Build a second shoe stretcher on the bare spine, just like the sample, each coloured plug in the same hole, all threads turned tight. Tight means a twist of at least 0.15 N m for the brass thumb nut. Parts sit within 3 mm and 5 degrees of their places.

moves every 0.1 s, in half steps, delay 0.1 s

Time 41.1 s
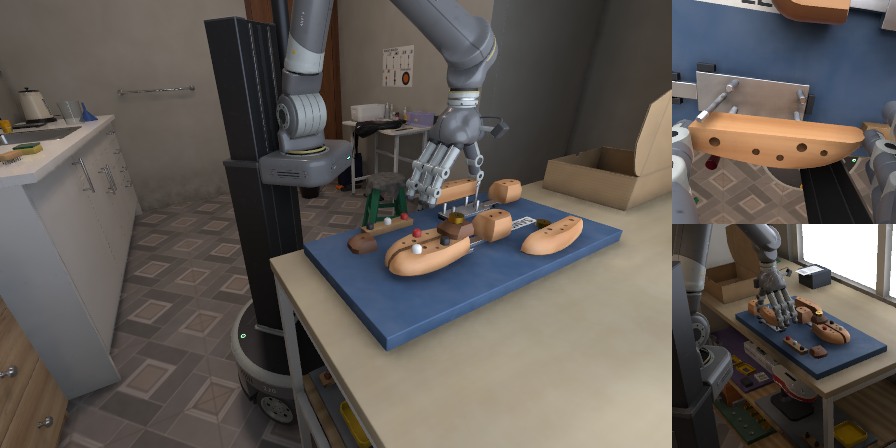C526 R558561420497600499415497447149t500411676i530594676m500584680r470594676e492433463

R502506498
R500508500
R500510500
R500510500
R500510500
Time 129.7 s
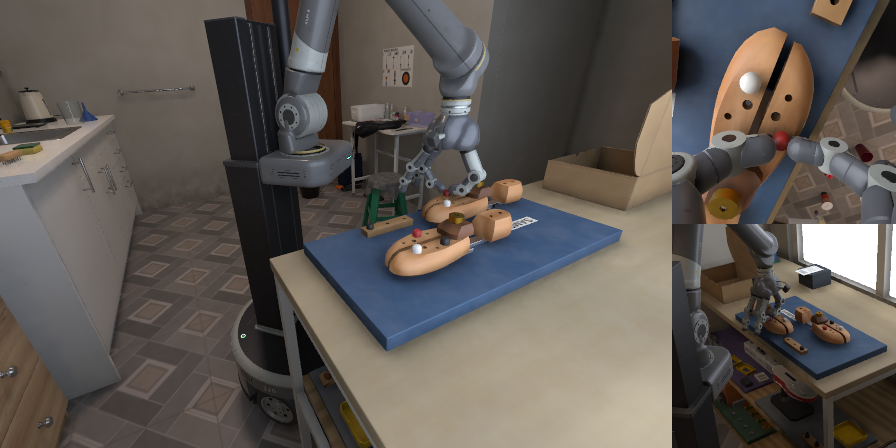C526 R556563424500600500429500571010t500480658i530601673m500514660r470600674e496432472

R474482486500502500500t500492500i500511494m500510500r500511494
R452488476500504500500t500494500i500517489r500518489
R434494468500506500500i500518488m500507500r500518488
R420500462500508500500i500513490r500513490
R412506458502508500500i500508493r500508493
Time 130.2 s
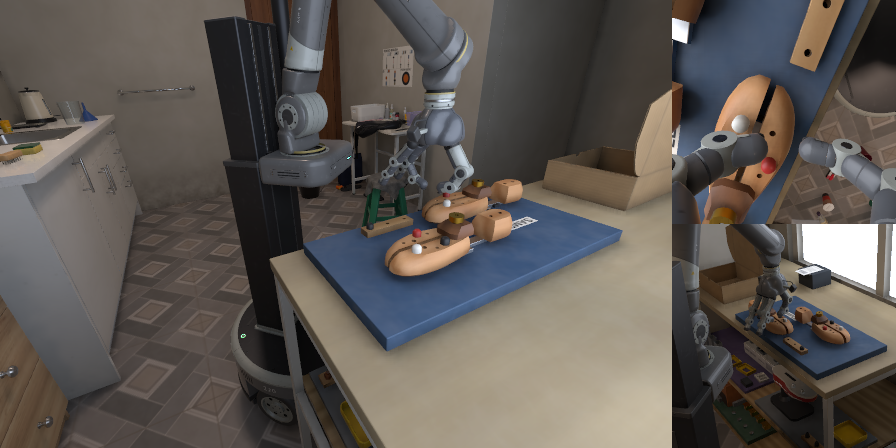C526 R540561416500600500433500574026t500474658i530620660m500524660r470620661e489430473

R410508454500508500500i500505496r500505496
R410512456500508502500r500503497
R416512460500508502500
R422514462500508502500
R434512466
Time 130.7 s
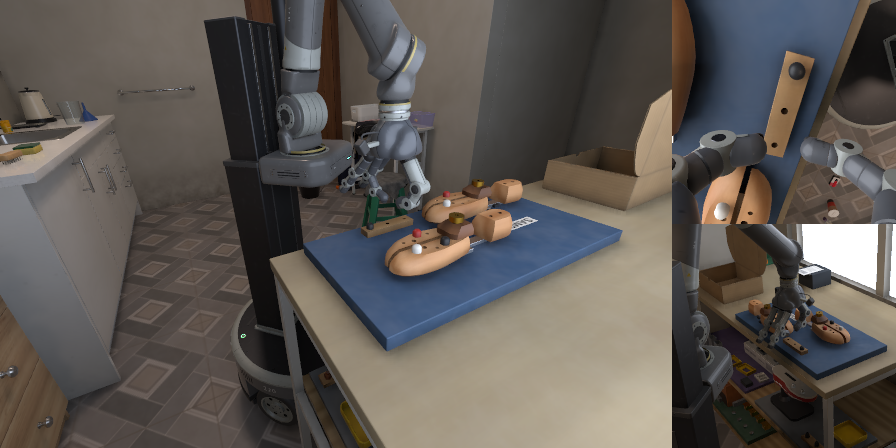C526 R518564405500600501438500579027t500473658i530624657m500524660r470620661e484430471

R448510474498504500500r500503497
R466508484r500503497
R480508492500502502500r500503497
R492504496r500506494
hold
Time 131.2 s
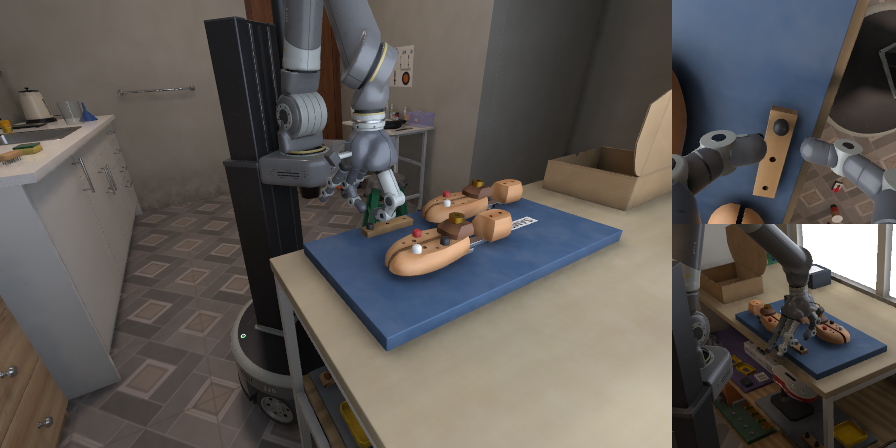C526 R510566400500600500440500580027t500473658i530624657m500524660r470618663e484430468

hold
hold
R500508500
R500516500
R500520500
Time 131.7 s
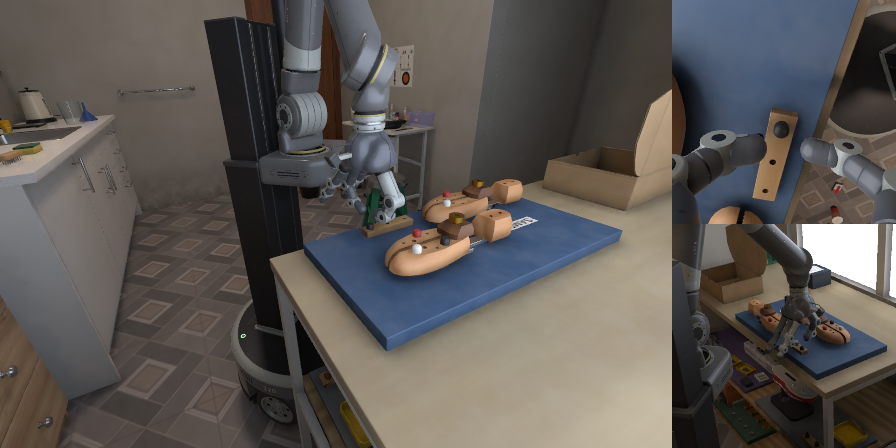C526 R510568400500600500440500580027t500473658i530624657m500524660r470619662e485430468

R500522500
R500522500
R500518500
hold
hold
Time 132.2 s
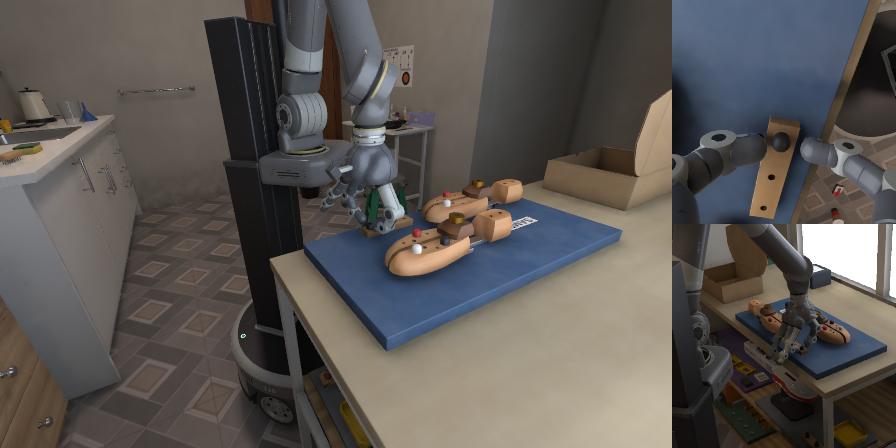C526 R510572401500600500440500580027t500473658i530624657m500524660r470619662e487432464

hold
Rt500505500m500495500
hold
Rm500495500
Rt500503500m500495500
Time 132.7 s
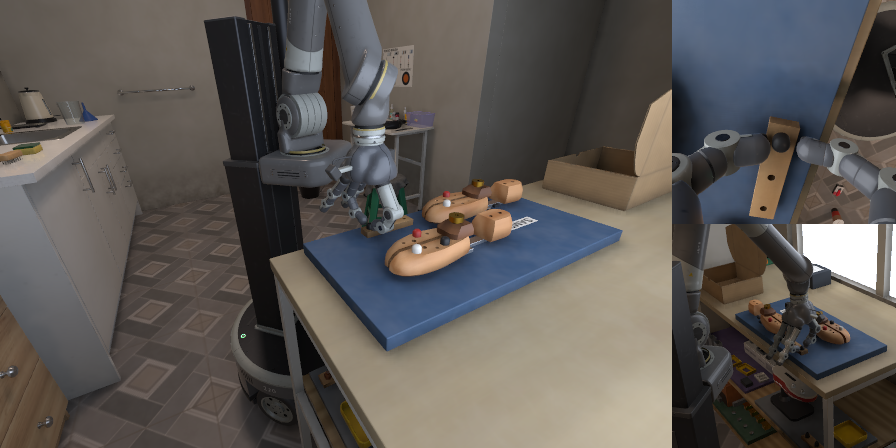C526 R510572401500600500440500580018t500478658i530624657m500519660r470619662e487431465

Rt500503500m500495500
Rt500503500m500495500
Rt500504500m500495500
Rt500504500m500495500
Rt500500499m500499499
Rt500501498i500498502m500496497r500504497
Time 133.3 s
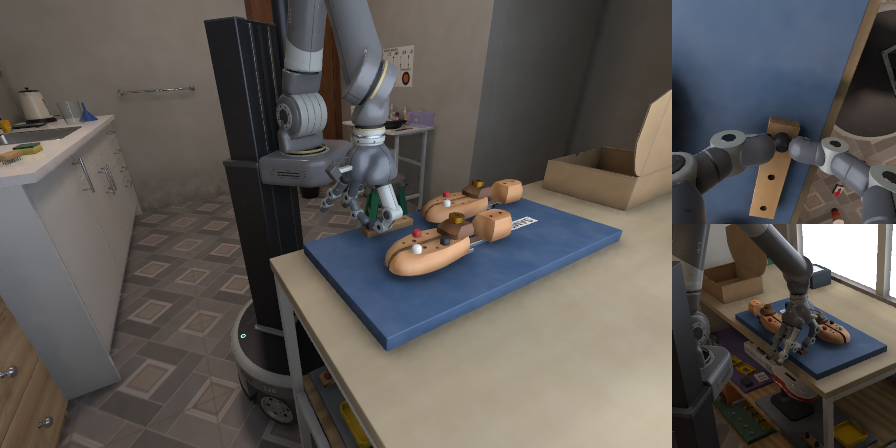C526 R510572401500600500440500580009t500481659i530624657m500514661r470619662e487431465

Rt500502498i500493506m500495497r500499501
Rt500503498i500493506r500496503
Rt500503499i500492507r500493505
Ri500492506r500494505
Rr500493505
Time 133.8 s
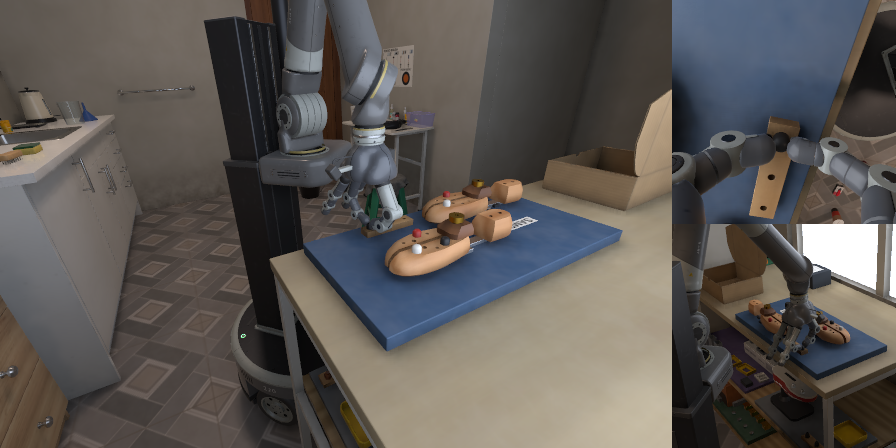C526 R510572401500600500440500580008t500481658i530617664m500513659r470614665e487431465

Rr500493505
Rr500496503
R500496500
R500488500
R502474500r500502499
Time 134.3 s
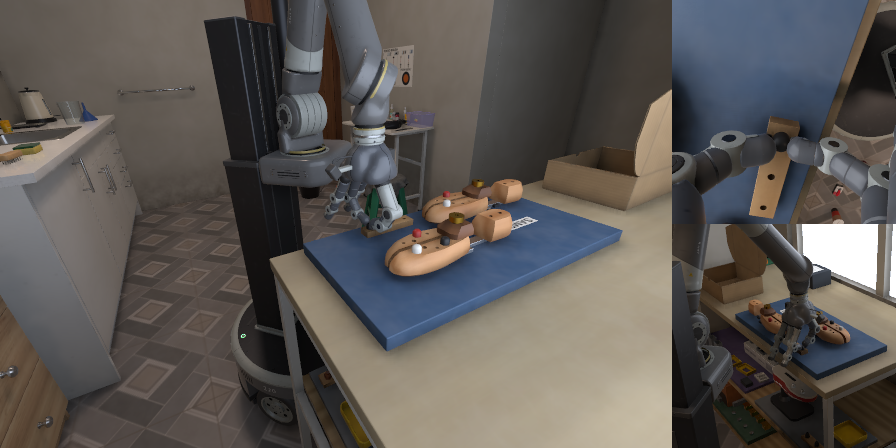C526 R510572400500600500440500580008t500481658i530607671m500513659r470609670e486431466

R506462502
R524456506500502500500
R550456512500506500500
R574462518500508500500
R590470524500510500500
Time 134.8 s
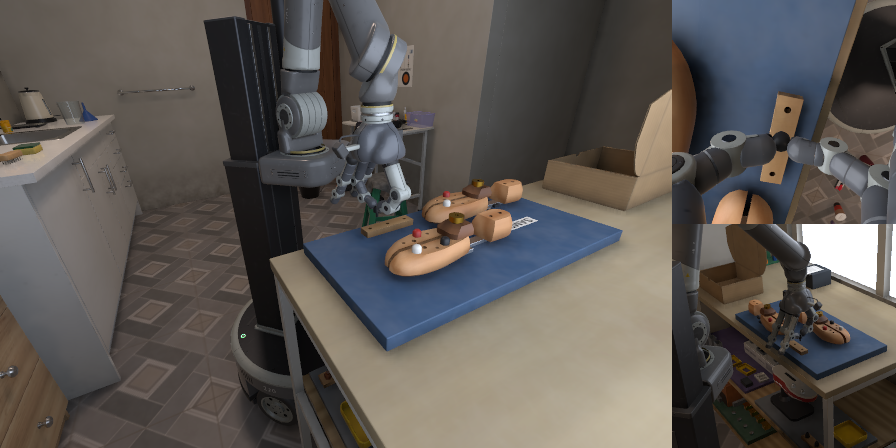C526 R518561402500600500442500582008t500481658i530607671m500513660r470609670e483429472

R588480524500510500500
R574488518500508500500
R562492516502506500500
R556496514502506498500
R546498512500504498500e532506510
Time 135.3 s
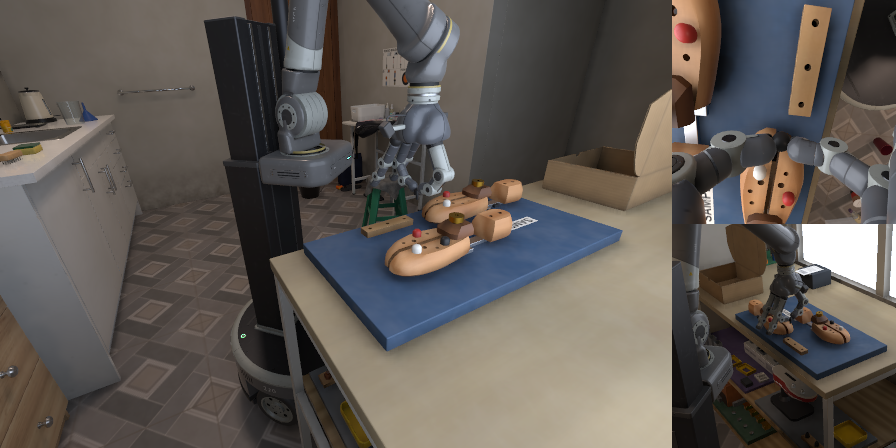C526 R540556409500600500450500587008t500481658i530607671m500513660r470609670e490430472

R538498510500502500500e538506518
R540498512500504500500e540506520
R538498508e536506518
R532500508500504498500e532508516
R544500512500504498500e542512522
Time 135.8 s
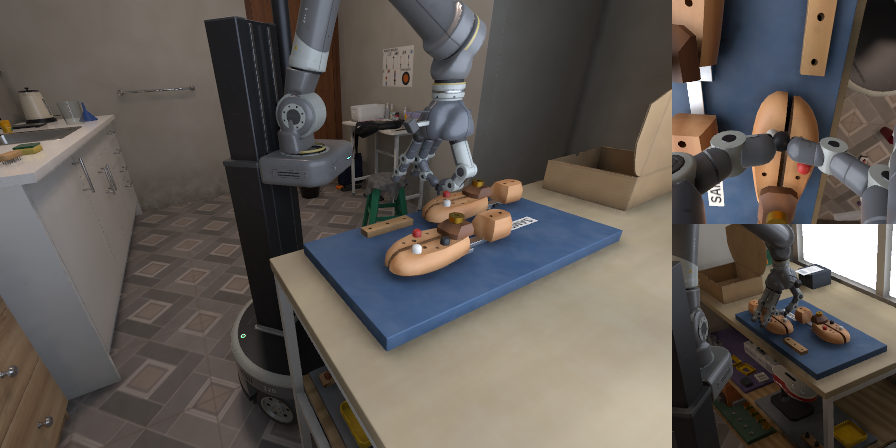C526 R550556412500600500453500588008t500481658i530607671m500513660r470609670e500432477

R566504516500506500500e562520528
R572510518500508500500e568526530
R558514516500506500500e558524526
R538514510500504500500e542520518
R518516504e528514512
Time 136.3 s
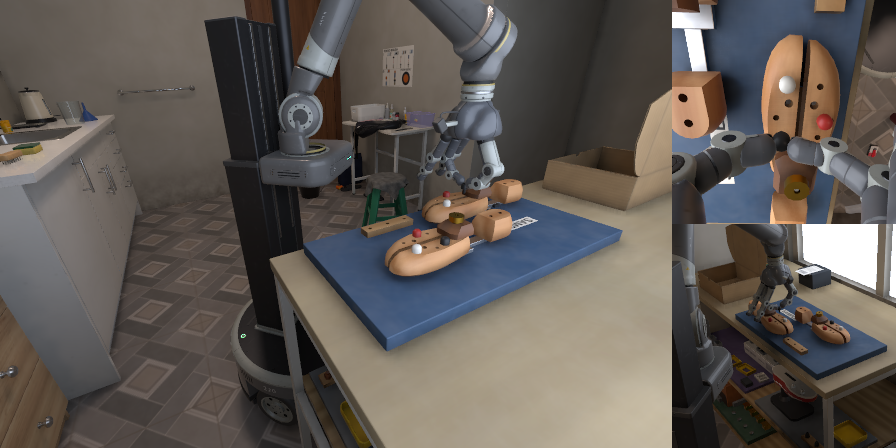C526 R565558416500600500458500591008t500481658i530607671m500513660r470609670e516439484

R504516502e516508508
hold
hold
R500500500
hold
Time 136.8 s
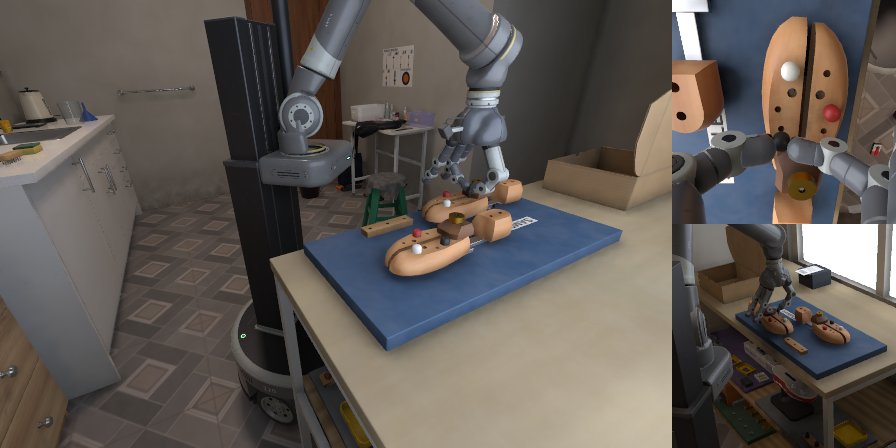C526 R567560416500600500458500591008t500481658i530607671m500513660r470609670e518440485

R500502500
R500506500
R500510500e512508508
R500510500e516510512
R500508500e514508510
R498508498e514506508
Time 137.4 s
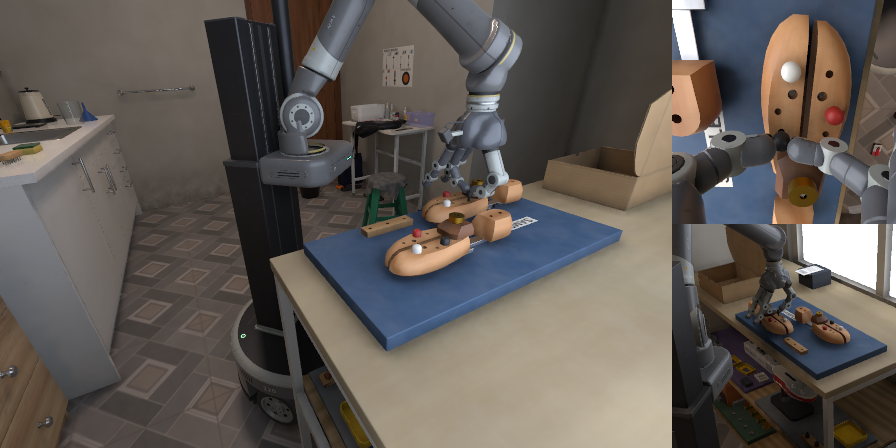C526 R567563416500600500458500591008t500481658i530607671m500513660r470609670e521442486

R498510500e514508508
R500508500e512508510
R500508500e512508510
R500508500e514508508
R502508500e510506508
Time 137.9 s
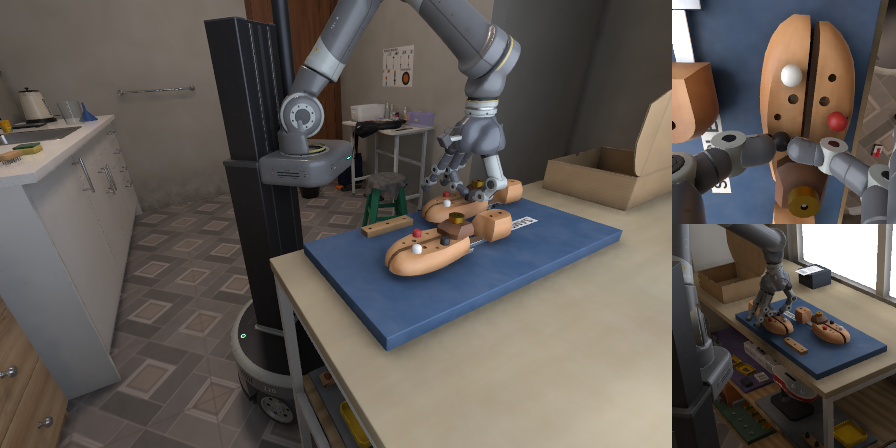C526 R567565416500600500458500591008t500481658i530607671m500513660r470609670e525444489

hold
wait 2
R500500500t500502499i500502499m500497499r500501499
R500498500t500501500i500501500m500499500r500501500e508506510
R500492500t500499500m500501500r500501500e508506516
R500484500t500497500m500503500e502502514
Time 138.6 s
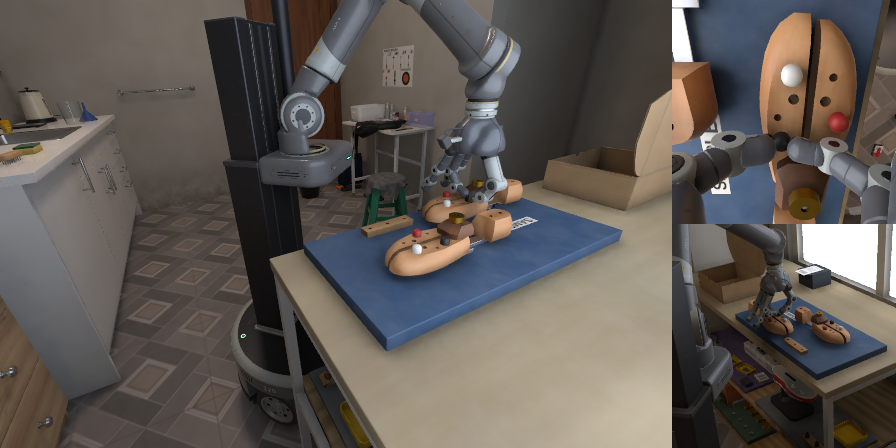C526 R567565416500600500458500591008t500481658i530608670m500513660r470608670e526445491

R498478498t500495500m500505500e500498514
R500478500t500493500i500508494m500509500r500506495e498498514
R500480500t500495500i500511491m500508500r500507495e500500512
R500482500i500509493r500513490e502502512
Ri500514488
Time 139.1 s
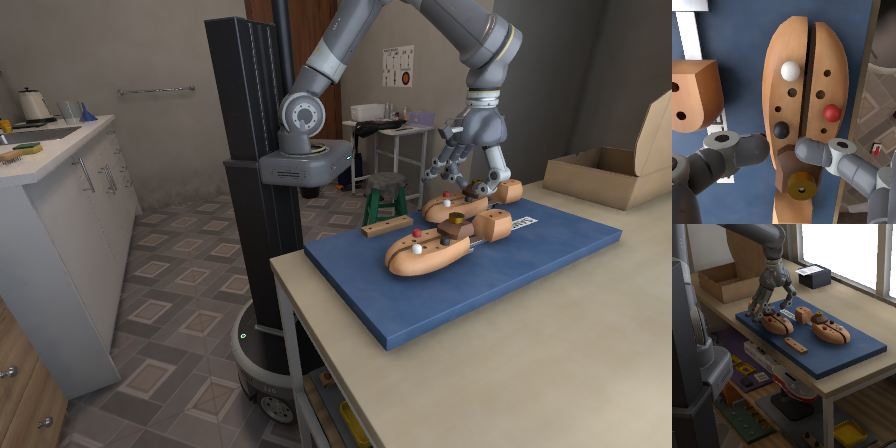C526 R567559416500600500458500591023t500475658i530611668m500522660r470612668e526445494

R500498500r500509492
Ri500512490r500505495
Ri500507494r500504496
R500498500t500496500i500506494m500504500
R498492502t500489501m500513502r500505496e498500508
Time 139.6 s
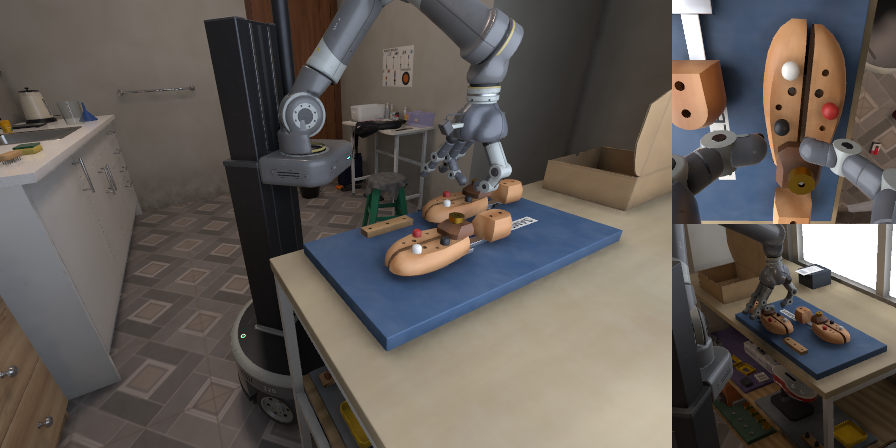C526 R567558416500600500458500591027t500473658i530620661m500524660r470620661e526445494

R494482504t500486509m500520515r500505496e496500518
R486468510t500475518m500519516r500505496e494498530
R480452514i500505496m500513511r500502498e488496540
R474440520m500510506e476488542
R470434522e470488542
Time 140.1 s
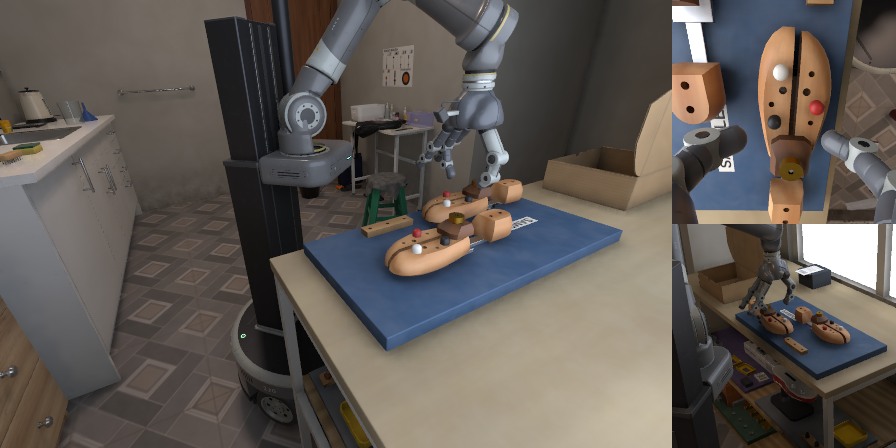C526 R563549418500600500458500591075t500449674i530620661m500547676r470624657e522444503

R472442520t500498501i500504496m500504502e470486534
R478454516t500501499
R484470510
R490484508i500504496e496502514
R494494504e506508512
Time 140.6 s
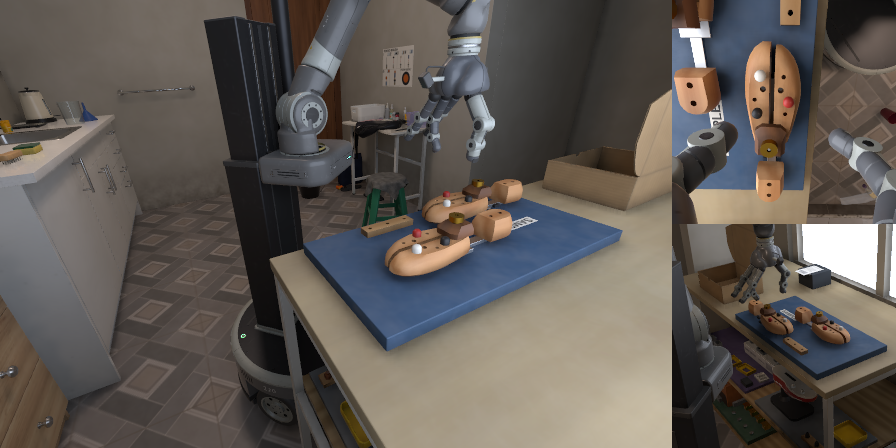C526 R557536423500600500458500591083t500446676i530621660m500553678r470625657e516441509

hold
hold
R500500498
hold
hold
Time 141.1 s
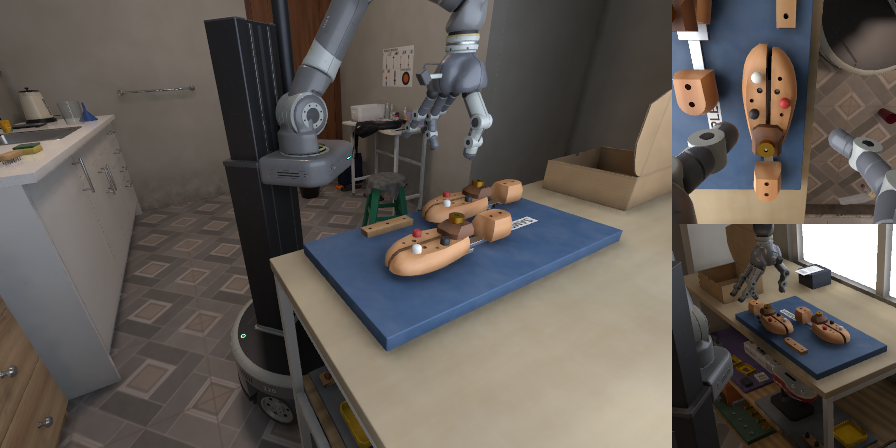C526 R557536423500600500458500591083t500446676i530622660m500553678r470625657e516442509

hold
hold
hold
hold
hold
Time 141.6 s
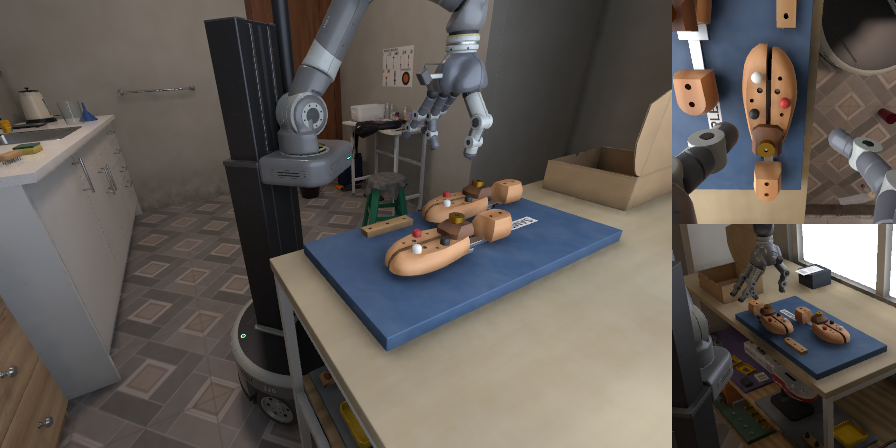C526 R556536423500600500458500591083t500446676i530622660m500553678r470625657e516442509

hold
hold
hold
hold
hold
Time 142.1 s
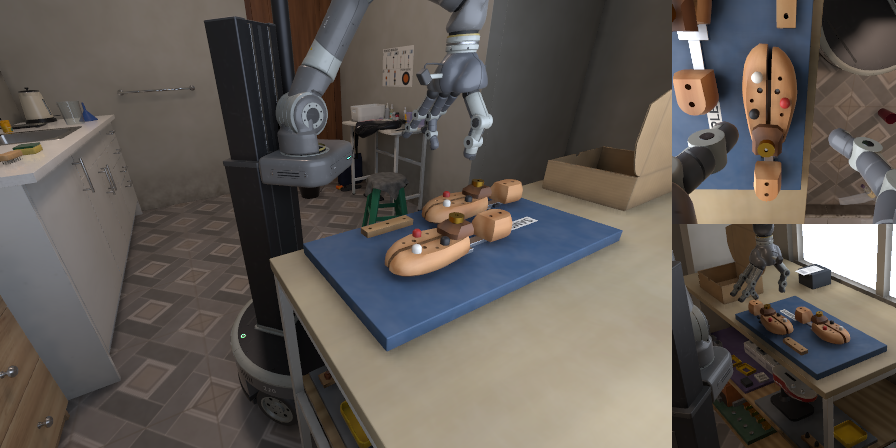C526 R556536423500600500458500591083t500446676i530622660m500553678r470625657e516442509

done
